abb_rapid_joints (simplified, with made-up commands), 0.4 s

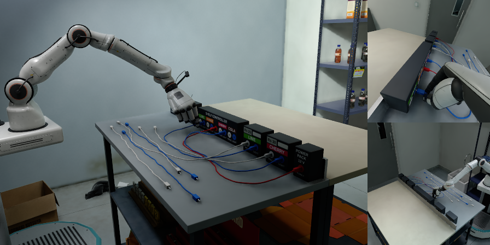R joints 24 46 78 -63 49 111, 731 -408 43, 37 -6 -93, -26 -96 -4, 0, tips 20 57 176, 23 77 179, 9 63 90, -14 59 80, -31 59 73. Torso joints 528. Base. Camera -208 -1604 492, 56 78 -28, 80 -60 -4
MoveAbsJ [23.6,45.6,78.1,-63.5,48.9,111.2], v10, fine, tool0;
g_MoveTo 0.0;
Set_thumb [20.3,57.3,176.3];
Set_index [23.0,77.1,178.7];
Set_middle [9.1,62.8,90.2];
Set_ring [-14.4,59.5,80.0];
Set_little [-31.0,59.3,72.6];
Set_torso [527.5];
Set_base [0.0,0.0,0.0];

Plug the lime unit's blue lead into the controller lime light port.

MoveAbsJ [23.1,46.6,75.6,-62.9,49.9,109.9], v30, fine, tool0;
g_MoveTo 0.3;
Set_thumb [23.4,75.5,170.1];
Set_index [26.7,56.4,171.0];
Set_middle [9.1,62.7,90.0];
Set_ring [-14.8,60.6,79.8];
Set_little [-30.2,58.8,72.8];
Set_base [-0.1,0.0,0.0];
